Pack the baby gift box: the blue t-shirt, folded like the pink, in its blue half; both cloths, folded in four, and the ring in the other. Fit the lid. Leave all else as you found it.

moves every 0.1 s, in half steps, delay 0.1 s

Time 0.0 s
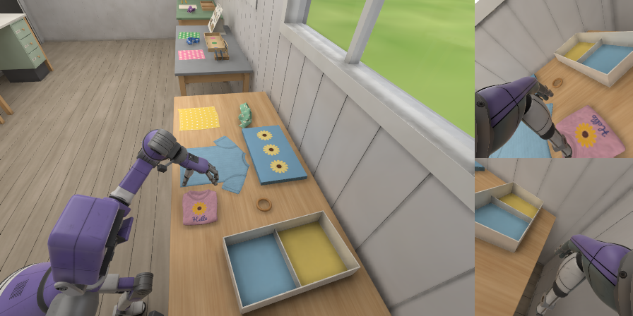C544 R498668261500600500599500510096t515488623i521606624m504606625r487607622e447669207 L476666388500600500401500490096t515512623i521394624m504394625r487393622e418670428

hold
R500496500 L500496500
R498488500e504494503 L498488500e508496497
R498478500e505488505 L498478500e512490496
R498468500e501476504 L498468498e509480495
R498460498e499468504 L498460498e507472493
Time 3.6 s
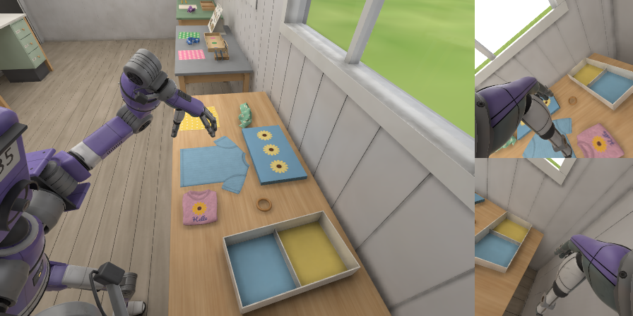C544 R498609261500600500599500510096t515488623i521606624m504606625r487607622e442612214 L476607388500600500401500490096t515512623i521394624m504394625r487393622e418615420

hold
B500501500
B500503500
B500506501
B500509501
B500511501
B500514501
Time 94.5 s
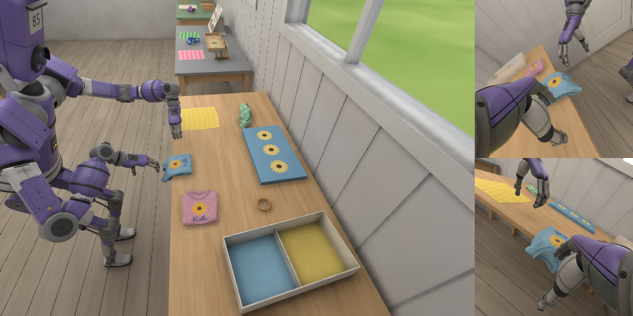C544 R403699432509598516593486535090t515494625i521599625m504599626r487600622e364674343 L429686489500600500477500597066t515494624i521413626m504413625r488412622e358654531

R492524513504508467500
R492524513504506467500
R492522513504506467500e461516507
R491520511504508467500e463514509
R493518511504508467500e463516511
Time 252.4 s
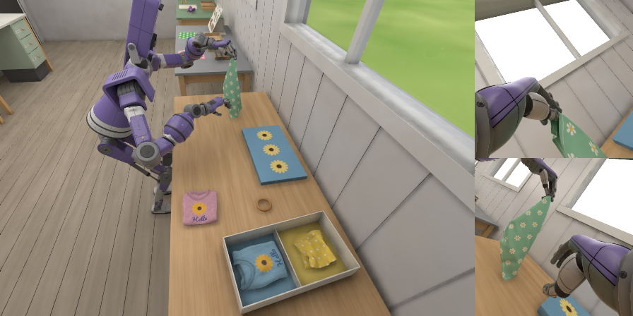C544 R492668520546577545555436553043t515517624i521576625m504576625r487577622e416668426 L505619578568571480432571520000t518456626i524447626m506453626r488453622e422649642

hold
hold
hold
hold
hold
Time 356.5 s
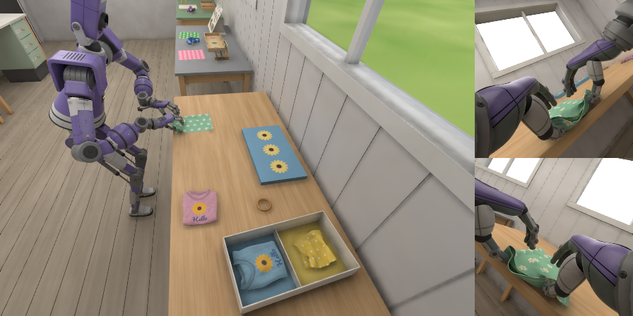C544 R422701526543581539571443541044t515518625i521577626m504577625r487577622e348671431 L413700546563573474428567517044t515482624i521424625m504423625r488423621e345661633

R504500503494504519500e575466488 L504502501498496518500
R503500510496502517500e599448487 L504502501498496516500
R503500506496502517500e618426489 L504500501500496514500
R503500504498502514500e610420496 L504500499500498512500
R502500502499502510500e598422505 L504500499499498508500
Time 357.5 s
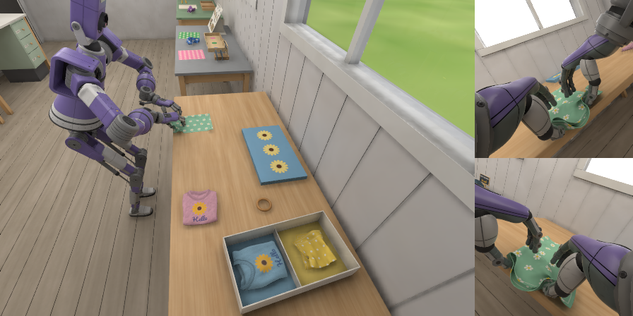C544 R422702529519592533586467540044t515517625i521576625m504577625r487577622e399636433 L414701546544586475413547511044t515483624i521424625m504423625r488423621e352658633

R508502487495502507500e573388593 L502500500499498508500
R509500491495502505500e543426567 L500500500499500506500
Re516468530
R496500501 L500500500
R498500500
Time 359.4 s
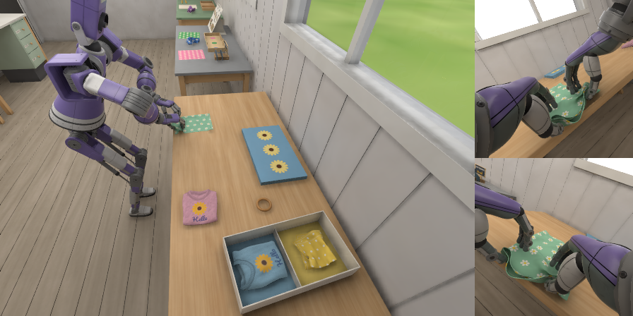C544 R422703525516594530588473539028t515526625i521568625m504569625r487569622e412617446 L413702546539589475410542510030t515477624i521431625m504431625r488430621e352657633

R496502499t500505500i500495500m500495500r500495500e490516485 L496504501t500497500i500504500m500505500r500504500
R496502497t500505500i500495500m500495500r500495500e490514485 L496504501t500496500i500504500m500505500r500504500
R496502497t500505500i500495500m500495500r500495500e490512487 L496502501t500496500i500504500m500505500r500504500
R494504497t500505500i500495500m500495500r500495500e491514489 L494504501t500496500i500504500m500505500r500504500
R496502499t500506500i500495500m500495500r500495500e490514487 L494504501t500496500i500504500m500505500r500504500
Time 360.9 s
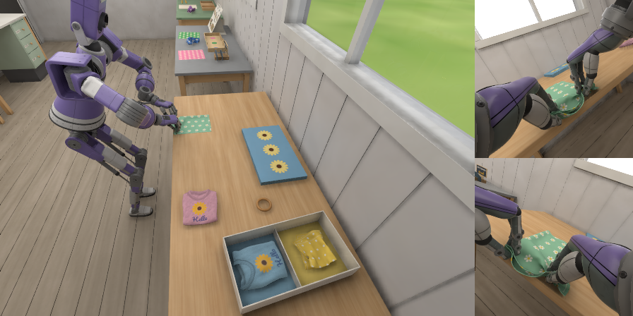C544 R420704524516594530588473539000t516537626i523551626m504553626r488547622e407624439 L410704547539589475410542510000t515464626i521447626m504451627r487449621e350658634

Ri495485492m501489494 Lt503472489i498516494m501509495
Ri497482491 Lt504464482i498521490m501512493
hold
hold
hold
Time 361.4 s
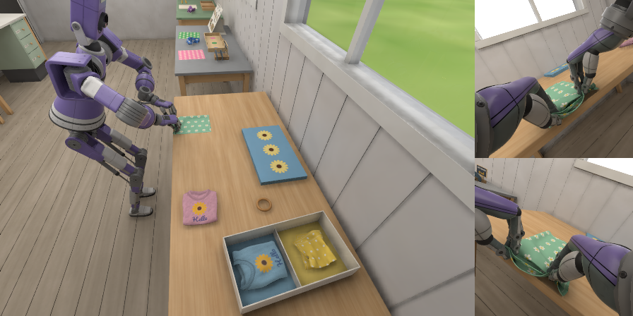C544 R420704524516594530588473539000t512542625i521549625m503554626r488547622e407624439 L410704547539589475410542510000t516464626i520449626m507452626r487453621e350658634

Lt503464483m497510494
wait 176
R502492500511494492500e481512474 L503490504493506495500
R504484497520488485500e459524449 L507480505487514490500
R505480495526484484500e446528441 L507476507484518488500
R506478497526484484500e446524444 L507476507483518490500
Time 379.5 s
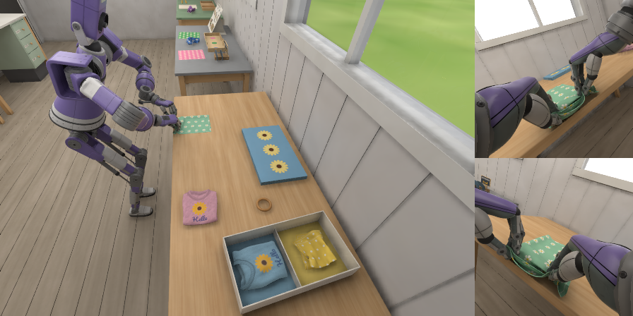C544 R420702524519591537585466541000t512542625i521549625m503554626r488547622e403626434 L411702547541586469412546512000t516464626i521450626m508452626r487453621e349656636

R508478497524484485500e447522452 L509478509483516492500
R508480497523484487500e453520462 L511478509485516492500
R508480497523484491500 L511480507485516492500
R510480497521486493500 L511480507485516494500
R512482498518486496500 L513480506487514496500
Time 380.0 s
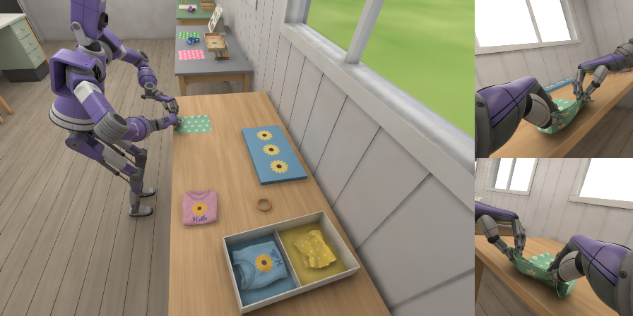C544 R422696524522578559573447543000t512542625i521549625m503554626r488547622e390631423 L414695548541577451419555518000t516464626i521450626m508452626r487453621e344650641

R510482501516486498500 L513480506488514498500
R512482500514488500500 L513480506488512500500
R512482500512490502500 L515480508488512502500
R514482502511490505500 L517480506488512502500
R516482502509488507500 L517480506488512502500
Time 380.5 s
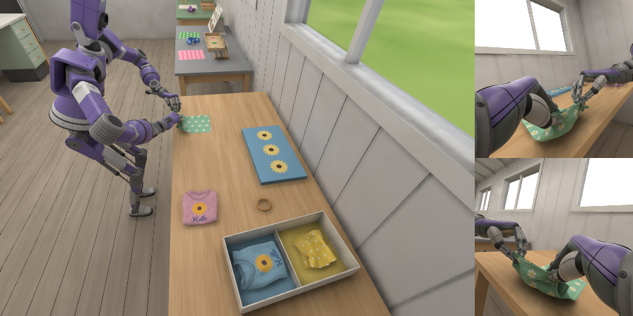C544 R425691525516569571567440543000t512542625i521549625m503554626r488547622e388631421 L417690549535570437422559521000t516464626i521450626m508452626r487453621e341648643

R519482504509488509500 L518478502486512504500
R518484502509488509500 L519480506489512506500
R519484504511490509500 L521484507491510505500
R519484504509490509500 L520486512491508505500e470560459
R519484504507492509500 L522486511490506503500
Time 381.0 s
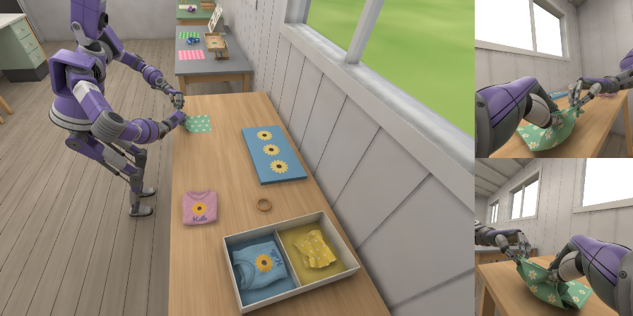C544 R429686525504563578567441545000t512542625i521549625m503554626r488547622e391628422 L422684550525564427422558524000t516463626i521450626m508452626r487453621e336656639

R519486504505492507500 L521486509490506503500
R519488504505494505500 L521484505492506503500
R519490504503496506500 L521488505497504504500
R521490505499500506500 L521490507501502506500
R519492506495502505500 L521492505503498508500
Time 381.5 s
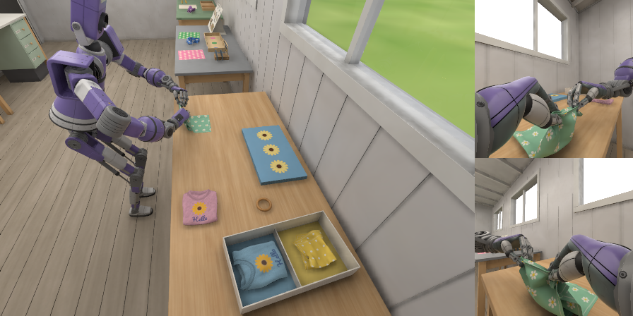C544 R434683527495559581567443547000t512542625i521549625m503554626r488547622e395625425 L427681552518560422421556524000t516463626i521450626m508452626r487453621e336663633

R519492506489502508500 L521492505508496511500
R519492506483504512500 L521492505512496517500
R519492508480506515500 L521490505515494520500
R519492508478508517500 L521490505517494524500e550438524
R521492507474508518500 L521490505518494526500e543460508
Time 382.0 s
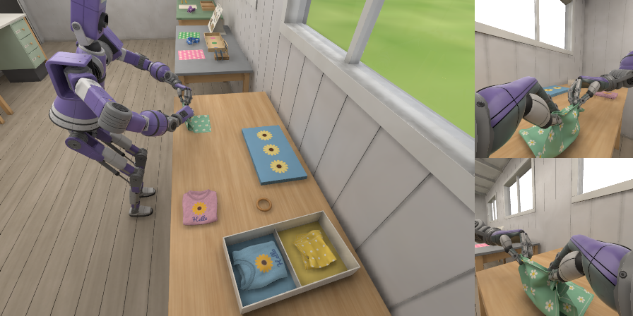C544 R439681528491567574574455550000t512542625i521549625m503554626r488547622e397621426 L432679554513568428414544526000t516463626i521449626m508452626r487453621e347651640

R519494510472506518500e498516500 L523494505519492526500
R519494508474504518500e496532503 L525494505519492524500
R521496503474506516500 L525494503519492524500
R521496505475506511500 L523496503519494520500
R521496507481506507500 L521496503516496514500
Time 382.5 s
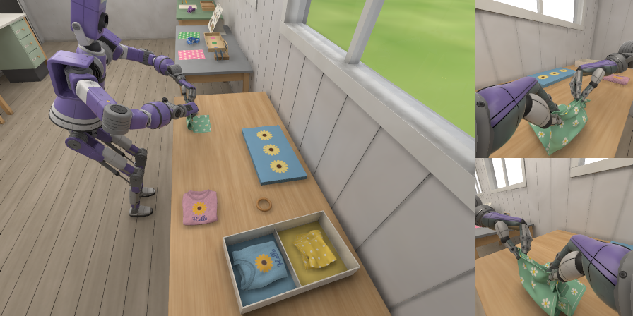C544 R443680529482580557582480554000t512543625i521549625m503554626r488547622e397624427 L438678555500581441405519526000t516463626i521449626m508452626r487453621e358645639

R513498504489504506500 L512498502509498509500
hold
L500500500
R500500500
R502500500
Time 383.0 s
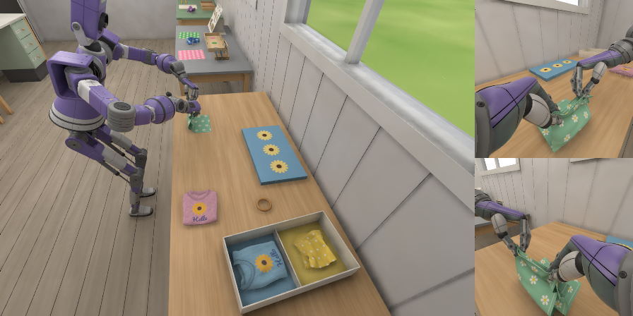C544 R446680530480585550584489553000t512543625i521549625m503554626r488547622e400622430 L440678556495585447404510525000t516463626i521449626m508452626r487453621e362644637

R506502501496502501500 L506502501502498502500
R510504503492502501500 L512504502507496505500
R519508506488504504500 L521508503509496509500
R525512507487506508500 L527512505511494511500
R531516508483508508500 L535518506514492514500
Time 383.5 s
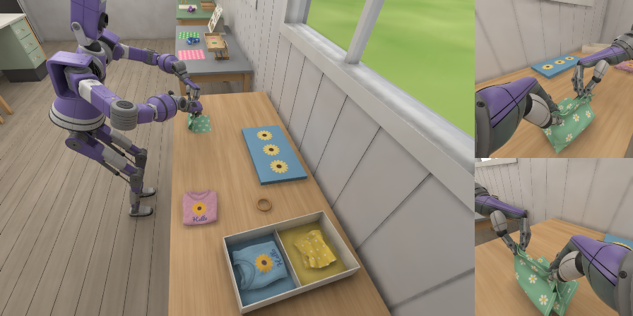C544 R449681531480587545586494551000t512543625i521549625m503554626r488547622e402622432 L443679557493587451403505523000t516463626i521449626m508452626r487453621e365644635

R533518508481508509500 L537522505516492516500
R533522508479508511500 L537526505516492516500
R533528508481508511500 L535530506514494514500
R531532506483506510500 L533534506512494515500
R529534504485504510500 L531536506512494515500
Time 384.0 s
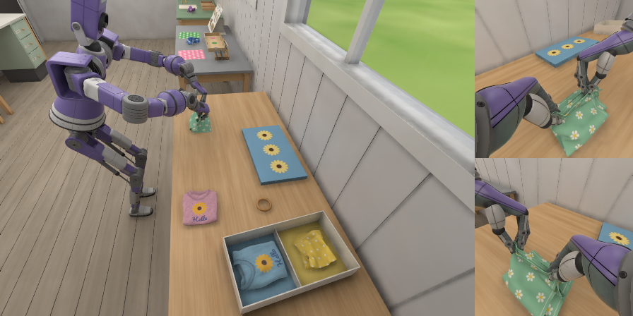C544 R457687532474591532589510545000t512543625i521549625m503554626r488547622e409622443 L452686558483591462402488516000t516463626i521449626m508452626r487453621e376643627

R525534505485504510500 L529536506510496515500
R521534503487504510500 L523538505510496513500
R521534503489504509500 L521536505508496511500
R519532504491504509500e513506539 L519534506508496511500
R512526502491504507500 L515530504505498509500
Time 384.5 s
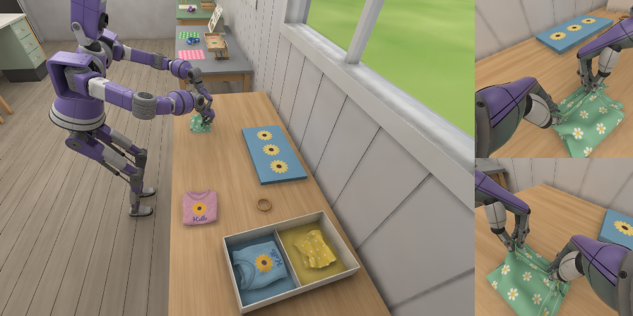C544 R463696533465591523588524540000t512543625i521549625m503554626r488547622e414625454 L459696560473591468404475511000t516463626i521449626m508451626r487453621e384644618

R510522501493502505500 L510528503503498508500
R506518499496502503500 L506520503503498506500
R504514499498502502500 L504514501
R502506498498500502500 L502506502
hold
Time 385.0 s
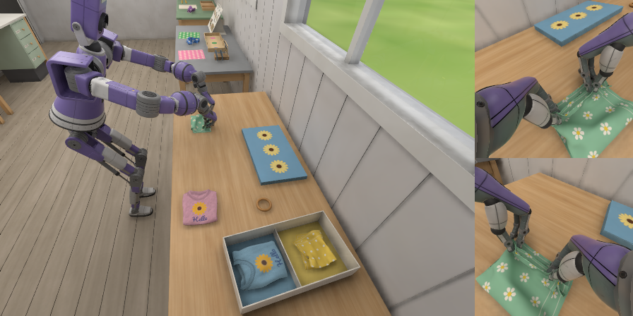C544 R465701534461590519588530537000t512543625i521549625m503554626r488547622e416627460 L461701560468590470405469509000t516463626i521449626m508451626r487453621e387644612

hold
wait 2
R504500499t506530486i498484493m502490495r499502500 L502500502t503468485i498517492m497509494r500498500
R506500499t504512494i499498498m501499497r499510501 L506500503t501484493i499504497m496499498r500492501
R508500499t503491499i500512500m501509499r500514500 L508498503t499504498i500489500m498488499r499480502
R508500501t503484499i500518500m500511499r500515500 L506498501t498511499i499485500m498483499r500486500e506490497
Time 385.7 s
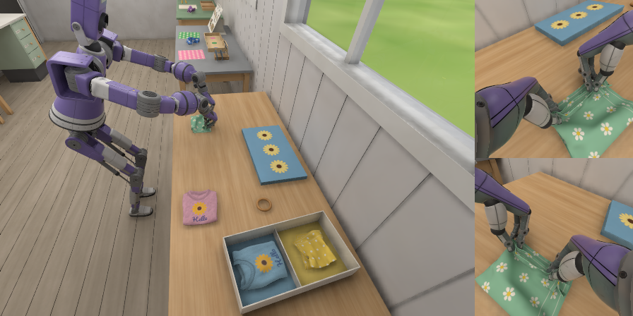C544 R465701534461590519588530537000t513542625i522549625m504555626r487550622e416627461 L462702560468590470405469509000t517462625i522448626m506450626r487450622e387644612

R508500501t503481500i500518499m501512500r501509499 L508500503t498515500i500484500m499484500r501492499
R510498503t501488500i500511499m500506500r500508500 L510498503500500500500t499509501i500492500m499491501r501495499
R512500502t500497500i500503500m500502500 L512500500
R512498502r500503500 L512498502i500501500m500501500
R512500502 L512500502m500501500
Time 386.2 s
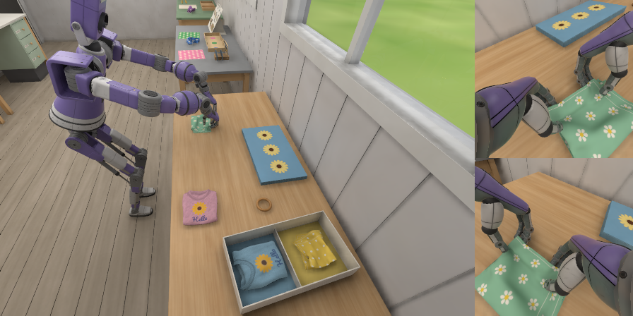C544 R468701534461590519588530538028t516525624i521569625m504568625r488567622e416627463 L464701561468590470405469509028t515474624i521432626m504432626r488433622e389643610

R512498502i500499500 L512498502
R516498502 L517498504
R522498499 L521496507
R524498501 L523496507
R524496501 L523496507
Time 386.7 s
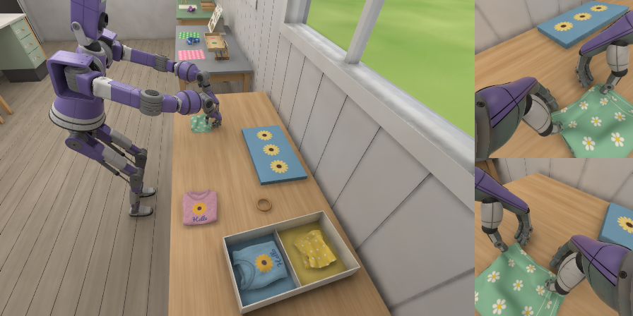C544 R472701534461590519588530538027t515526624i521567625m504568625r488568622e417628467 L468701562468590470405469509027t515474625i521432626m504433626r488432622e391642607

R524496501 L523496507
R522492501500500498500 L521492507
R516474496501500492500 L511474511501500492500
R507454491504500483500 L502456518502500484500
R500444486505500479500 L495446521501500480500
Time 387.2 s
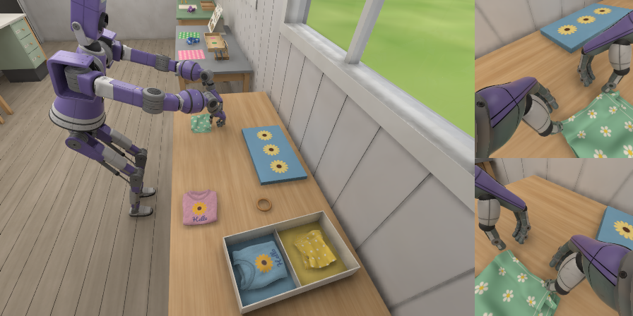C544 R478698534463591519588528538026t515526624i521567625m504568625r488568622e418628470 L474698564470590470405471509027t515474625i521432626m504433626r488432622e394639603

R498446486505500479500e495462444 L494444519501500478500
R500446488506500481500e494462452 L496446519501500480500
R503448490506498481500 L496450519502502482500
R501468494 L497468510500502488500
R500488498 L499488504
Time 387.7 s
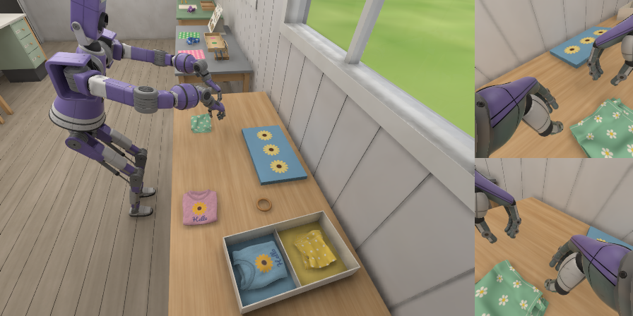C544 R479684531481595523592509539026t515526624i521567625m504568625r488568622e416619457 L473684569487595472401489509027t515474625i521432626m504433626r488432622e387637617

R500502500500500500500
R500502500
hold
R498500498t500496500i500504500m500503500r500504500
R492498499500502498500t500491500i500509500m500509500r500509500 L497498504500500498500
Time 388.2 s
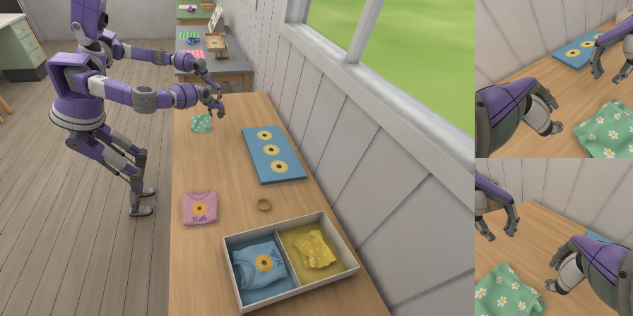C544 R479683531482595524592507539026t515526624i521567625m504568625r488568622e416619455 L473683570489595472401491509027t515474625i521432626m504433626r488432622e387637618

R482494500501502494500t500490500i500510500m500510500r500510500 L493494509501500496500
R468488502501502490500 L488490518503500492500e483494526
R458486499500502486500 L485488522503502490500
R442486502502504482500 L480484529504502487500
R432488503501504480500 L476480533504502485500
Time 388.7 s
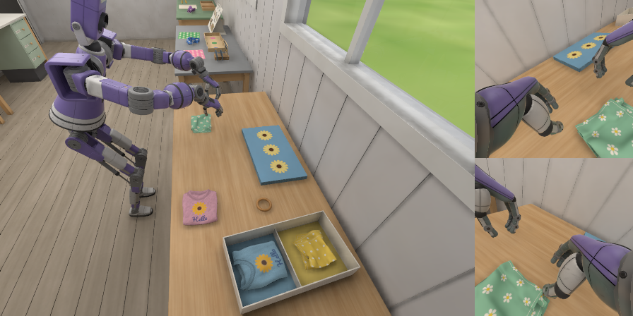C544 R473681531490596524593501537047t515516624i521578625m504578625r488579622e413617450 L471681573494596473401497510027t515474625i521432626m504433626r488432622e383636623

R430488507501504478500 L476478535504502483500
R432492507501504476500e482518470 L474480536506504483500
R439496508501506474500e485524480 L474478536506504483500
R447498509501506474500e489530489 L474476534506502483500
R451502512501508474500e494534503 L474476534504502483500
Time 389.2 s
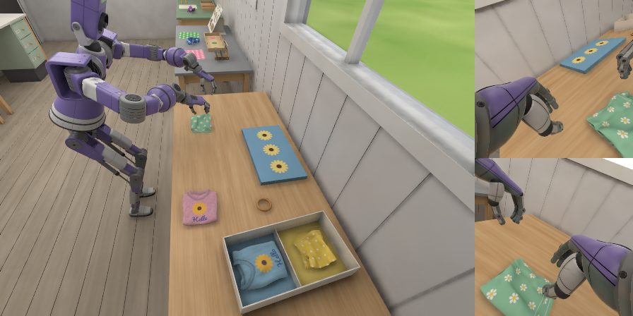C544 R456678532512596525592480533048t515516624i521578625m504578625r488579622e408621440 L465675583508597478401511512027t515474625i521432626m504433626r488432622e372636634

R456508516499508476500e502536516 L474478534504504483500
R458516520495510476500 L474476536506504483500
R460522521495512476500 L474476534506502483500
R463528523495512474500 L476472531506500481500
R469536522495512476500 L476476529506500483500
